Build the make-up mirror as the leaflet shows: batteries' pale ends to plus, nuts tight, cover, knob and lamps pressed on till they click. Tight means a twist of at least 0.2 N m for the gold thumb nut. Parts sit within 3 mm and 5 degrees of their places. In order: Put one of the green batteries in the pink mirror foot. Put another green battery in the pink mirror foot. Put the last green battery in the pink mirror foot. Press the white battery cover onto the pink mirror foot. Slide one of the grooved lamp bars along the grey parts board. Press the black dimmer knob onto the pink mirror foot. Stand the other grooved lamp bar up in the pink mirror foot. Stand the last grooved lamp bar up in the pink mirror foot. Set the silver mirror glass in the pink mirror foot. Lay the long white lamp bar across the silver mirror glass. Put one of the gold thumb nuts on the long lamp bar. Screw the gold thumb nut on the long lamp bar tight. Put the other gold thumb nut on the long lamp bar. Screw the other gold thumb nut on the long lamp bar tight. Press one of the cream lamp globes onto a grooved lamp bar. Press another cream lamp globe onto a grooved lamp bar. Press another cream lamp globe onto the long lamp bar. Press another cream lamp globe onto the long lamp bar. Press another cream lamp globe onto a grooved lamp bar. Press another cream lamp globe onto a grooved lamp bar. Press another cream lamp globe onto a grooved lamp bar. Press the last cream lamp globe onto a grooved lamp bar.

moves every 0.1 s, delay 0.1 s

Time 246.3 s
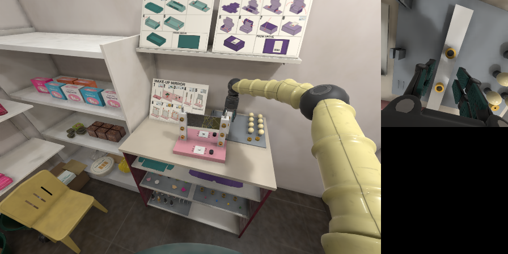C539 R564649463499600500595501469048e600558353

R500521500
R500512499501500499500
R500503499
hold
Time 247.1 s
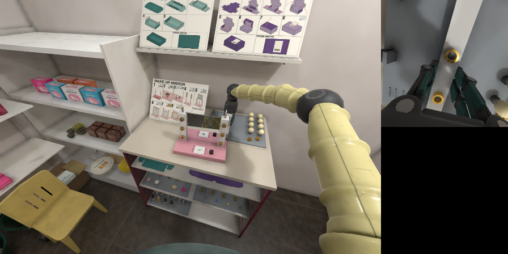C539 R564657462500600501595500469036e600562353

hold
hold
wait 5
R500498499
hold
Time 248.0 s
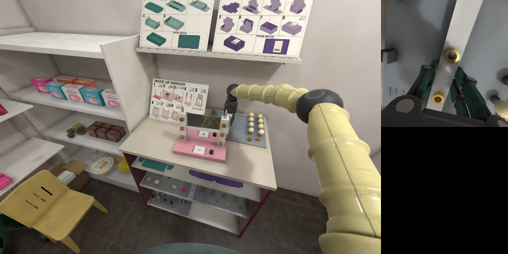C539 R564657463500600501595500469036e599562353

R500499500
hold
R499497500
R500487499
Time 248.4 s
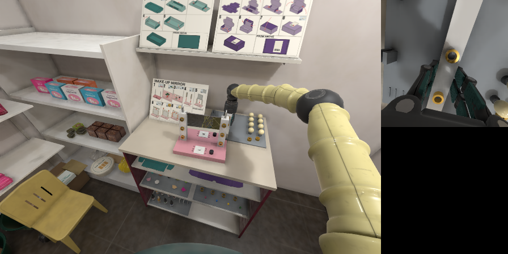C539 R564656463500600501595501469036e600562353

R500476499
R499465497501498499500
R498460494501495496500
R496460490502491493500
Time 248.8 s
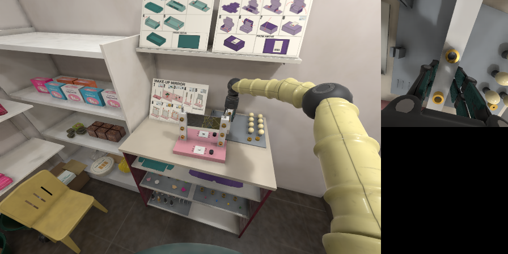C539 R564645462501600502596500471036e601557352

R494464485503487491500
R494466484503486490500
R495467484503486490500
R494469485504486490500
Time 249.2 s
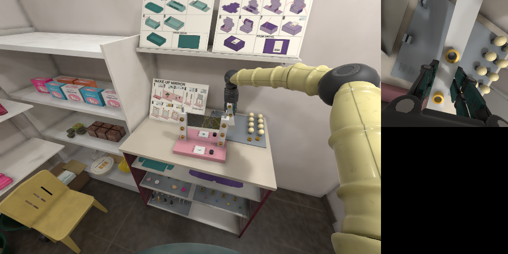C539 R562630456514599508599487490036e603542347

R494470486505485490500
R495472486505485490500
R495474487505486490500
R495476488505486490500
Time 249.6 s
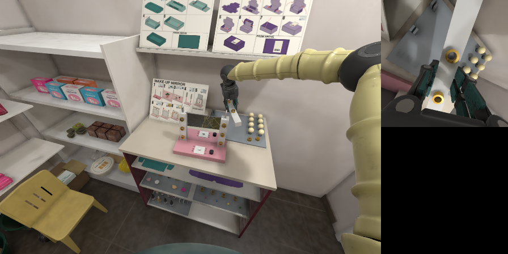C539 R560618449525595521595472510036e605528341

R495477489506486490500
R494478489507486490500
R495480489507487491500
R495482490507487491500
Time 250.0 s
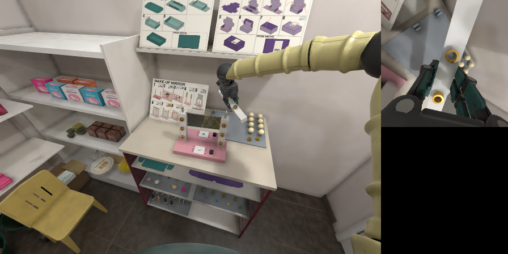C539 R558609445532588534587458525036e606517335

R494483490508487491500
R493484490509487491500
R492484490509487490500
R491485490509487490500
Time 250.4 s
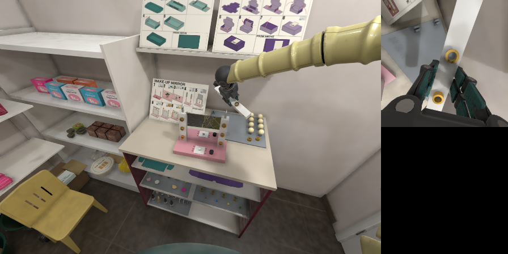C539 R556602441535578551575443535036e608508329

R490487489509488491500
R488488489510488491500
R487488489510489491500
R485488488511489490500
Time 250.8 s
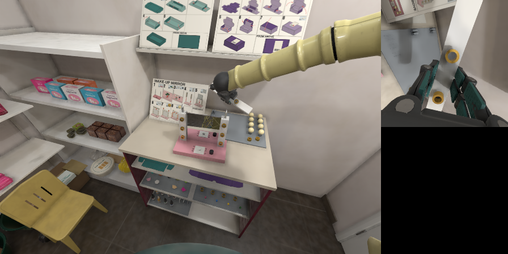C539 R552597436534564569558428538036e607501324

R483488486511489490500
R480490484512490490500
R477490484512491490500
R473492482512492489500
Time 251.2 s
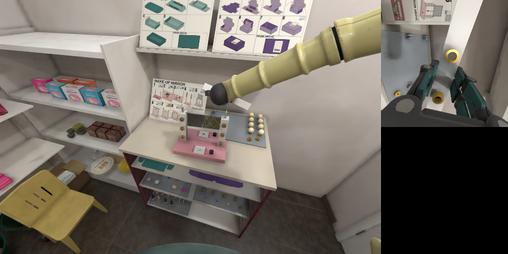C539 R543591429529544585538413532036e604497321

R470493480512493488500
R467495478513494488500
R464498477513495488500
R462504475513496487500
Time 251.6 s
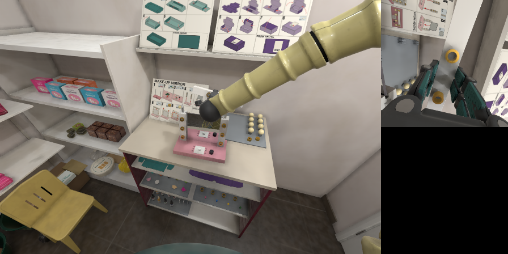C539 R532589422526525593522405520036e594493323

R463509476512497487500
R469511480510499489500
R478509486507500493500
R489505493503500496500
